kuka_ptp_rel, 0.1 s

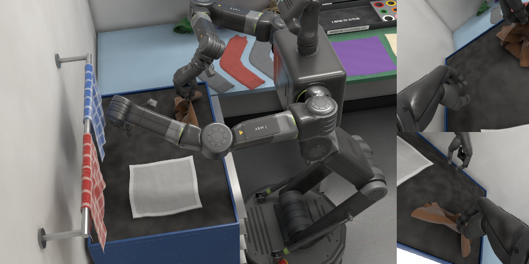R joints 97 35 -80 127 64 -99 89, 406 -83 1047, -2 0 -100, 100 -2 -2, 0, tips 15 35 124, 24 45 124, 7 46 125, -10 43 56, -22 42 51. L joints 89 10 -62 41 96 -82 -51, 622 39 1041, 0 0 -100, -17 98 1, 25, tips 15 -27 124, 24 -66 126, 6 -67 125, -10 -41 66, -22 -39 60. Torso joints 295. Base. Camera 474 1300 2286, -5 -70 -72, -99 13 -6

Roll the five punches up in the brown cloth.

R: PTP_REL {A1 -0.25, A2 -0.10, A3 0.20, A4 -2.00, A5 1.02, A6 0.71, A7 -2.06}
